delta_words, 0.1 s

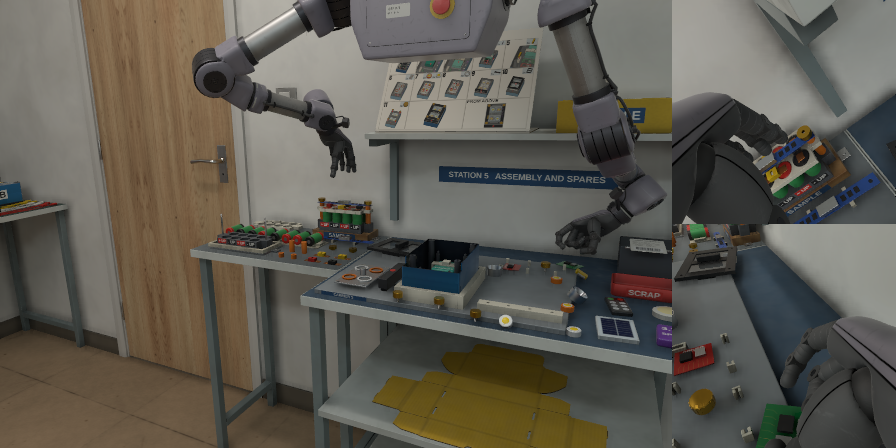R 602 399 1264, -53 79 -32, -42 9 90, 26, tips 15 18 109, 23 75 110, 5 44 74, -11 40 66, -27 38 59. L 13 203 1523, 0 100 0, -48 0 -88, 96, tips 15 12 123, 26 -105 124, 5 -106 125, -16 -106 122, -40 -102 103. Base. Camera 451, -1 23 97, 100 3 0

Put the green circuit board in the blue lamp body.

R down 13 open 1t500500500i500500500m500500500r500500500l500500500 L right 0t500500500
